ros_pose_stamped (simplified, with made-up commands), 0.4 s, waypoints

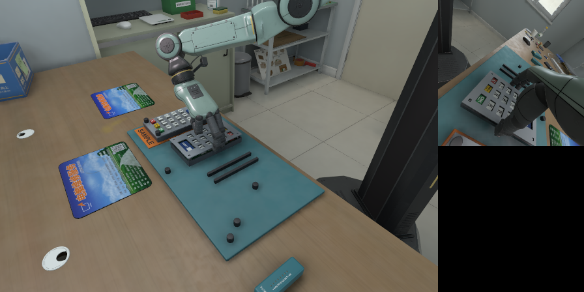R 646 49 48, 0 1 -100, -51 86 1, 104, tips 20 -5 149, 31 118 150, 8 118 150, -13 51 67. Base. Camera 656 705 522, -6 -78 -62, -100 9 -2
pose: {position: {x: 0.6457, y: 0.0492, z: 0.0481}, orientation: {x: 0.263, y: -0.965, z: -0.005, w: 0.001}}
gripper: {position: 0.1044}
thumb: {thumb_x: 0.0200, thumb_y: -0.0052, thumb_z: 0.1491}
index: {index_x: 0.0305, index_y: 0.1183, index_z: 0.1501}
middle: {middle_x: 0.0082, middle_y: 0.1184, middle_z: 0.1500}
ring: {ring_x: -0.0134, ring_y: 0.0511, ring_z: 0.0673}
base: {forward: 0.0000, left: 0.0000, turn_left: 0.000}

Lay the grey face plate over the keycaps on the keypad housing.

pose: {position: {x: 0.6453, y: 0.0490, z: 0.0447}, orientation: {x: 0.263, y: -0.965, z: -0.006, w: 0.001}}
gripper: {position: 0.0894}
thumb: {thumb_x: 0.0206, thumb_y: 0.0186, thumb_z: 0.1519}
index: {index_x: 0.0298, index_y: 0.1056, index_z: 0.1520}
middle: {middle_x: 0.0081, middle_y: 0.1068, middle_z: 0.1501}
ring: {ring_x: -0.0133, ring_y: 0.0511, ring_z: 0.0672}
